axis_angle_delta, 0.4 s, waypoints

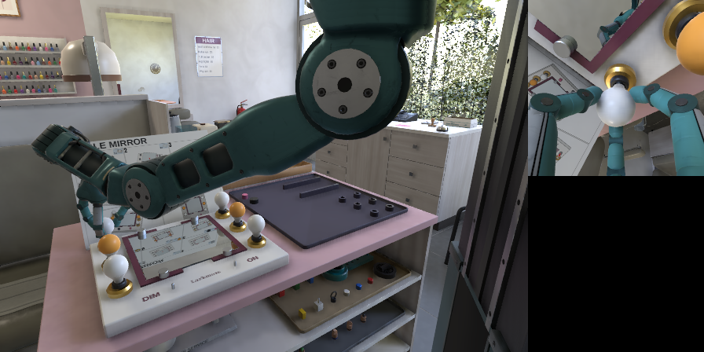R 665 -158 89, 23 -10 -97, 42 91 1, 37, tips 0 -26 152, 23 13 152, -24 14 152. Base. Camera 64 347 427, 32 -90 -30, -95 -32 -2

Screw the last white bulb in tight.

position: -0.1 0.0 0.1; rotation: -0.01 0.00 -1.00 16.3; gripper: 2.3; thumb: 0.0 1.1 -0.5; index: -1.5 -0.9 -0.7; middle: 1.7 -1.0 -0.8
base: 0.0 0.0 0.0
